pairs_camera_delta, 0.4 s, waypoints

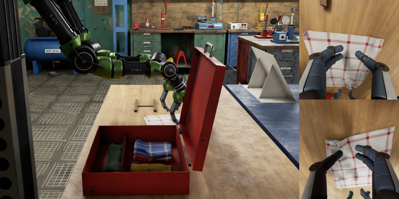R 143 91 1520, 0 96 27, -99 3 -10, 30, tips 0 -24 146, 12 23 146, -12 23 147. L 108 39 1711, 0 96 26, 99 -5 16, 30, tips 0 24 145, 12 -23 147, -12 -23 147. Base. Camera 545, 0 -96 -27

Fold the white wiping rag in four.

R: position x=+1 y=+30 z=+12 rotation rx=+0.0 ry=-0.1 rz=-0.1 grip=-1 thumb thumb_x=+0 thumb_y=+0 thumb_z=+0 index index_x=+0 index_y=+0 index_z=+0 middle middle_x=+0 middle_y=+0 middle_z=+0 | L: position x=+1 y=+31 z=+8 rotation rx=+0.0 ry=+0.0 rz=+0.1 grip=+1 thumb thumb_x=+0 thumb_y=+0 thumb_z=+0 index index_x=+0 index_y=+0 index_z=+0 middle middle_x=+0 middle_y=+0 middle_z=+0 | base forward=+0 left=+0 turn_left=+0.0
